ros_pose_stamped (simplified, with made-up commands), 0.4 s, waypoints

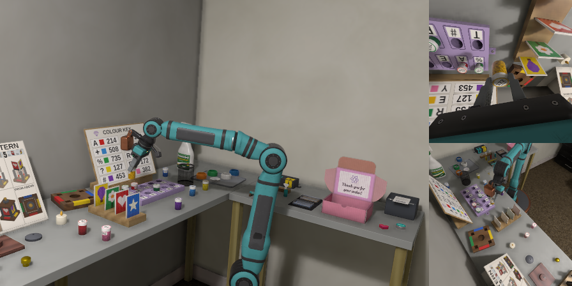R 481 375 1122, 36 26 -90, -58 81 1, 34. Camera -1062 1256 1609, 73 -65 -19, -66 -75 7
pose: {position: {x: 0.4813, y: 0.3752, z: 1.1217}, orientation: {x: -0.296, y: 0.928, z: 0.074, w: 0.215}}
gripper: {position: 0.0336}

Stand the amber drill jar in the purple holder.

pose: {position: {x: 0.5916, y: 0.2642, z: 1.0754}, orientation: {x: -0.195, y: 0.954, z: 0.044, w: 0.222}}
gripper: {position: 0.0276}
